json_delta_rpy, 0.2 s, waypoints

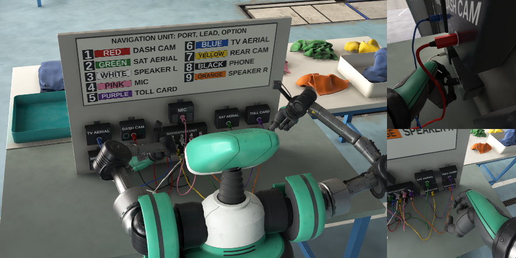R 460 -278 296, 11 53 -84, 79 -56 -25, 12, tips 17 28 106, 18 66 108, 6 43 75, -10 40 66, -21 39 59. L 665 172 57, 53 2 -85, 1 -100 -1, 4, tips 15 -34 106, 18 -60 108, 6 -45 62, -10 -42 56, -22 -42 51. Base. Camera -833 367 1272, 79 -23 -57, -25 -97 3

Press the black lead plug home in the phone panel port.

{"right": {"position": {"x": 2.0, "y": -1.0, "z": -1.3}, "rotation": {"roll": 0.1, "pitch": 0.1, "yaw": 0.0}, "grip": 0.13, "thumb": {"thumb_x": 0.1, "thumb_y": -0.8, "thumb_z": 0.0}, "index": {"index_x": -0.4, "index_y": -0.2, "index_z": -0.1}, "middle": {"middle_x": -0.1, "middle_y": 0.0, "middle_z": 0.4}, "little": {"little_x": 0.2, "little_y": -0.1, "little_z": -0.6}}, "left": {"position": {"x": -4.5, "y": 0.7, "z": -0.6}, "rotation": {"roll": -0.4, "pitch": -0.1, "yaw": 0.0}, "grip": 0.00, "thumb": {"thumb_x": 4.1, "thumb_y": -13.7, "thumb_z": -6.6}, "index": {"index_x": 3.2, "index_y": 15.3, "index_z": -9.0}, "middle": {"middle_x": 0.0, "middle_y": 1.0, "middle_z": 3.0}, "ring": {"ring_x": 0.0, "ring_y": 0.0, "ring_z": 2.0}, "little": {"little_x": 0.0, "little_y": 1.0, "little_z": 1.0}}, "base": {"forward": -0.2, "left": 0.0, "turn_left": 0.0}}
